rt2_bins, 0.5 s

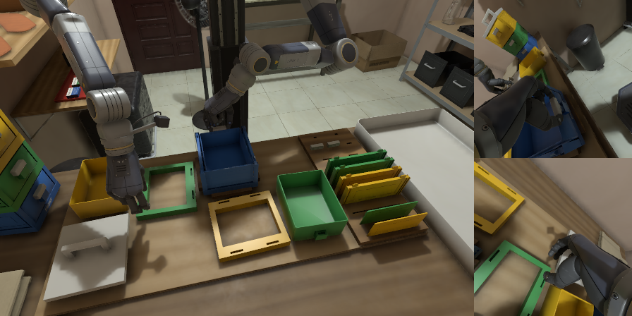R 546 -331 106, -20 0 -98, 98 -1 -20, 34, tips 15 22 125, 24 71 125, 6 71 126, -10 40 66, -21 39 59. L 321 -106 114, 10 0 -99, -1 100 0, 24, tips 15 -20 124, 15 -73 125, 7 -45 64, -10 -42 56, -22 -41 51. Base. Camera 980 -164 627, -70 12 -70, 19 98 -2

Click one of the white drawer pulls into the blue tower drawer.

0 128 128 128 128 128 128 164 128 128 128 128 128 128 128 128 128 128 128 128 128 128 128 129 128 126 128 128 128 231 128 128 128 128 128 128 128 128 128 128 128 128 128 128 128 128 128 128
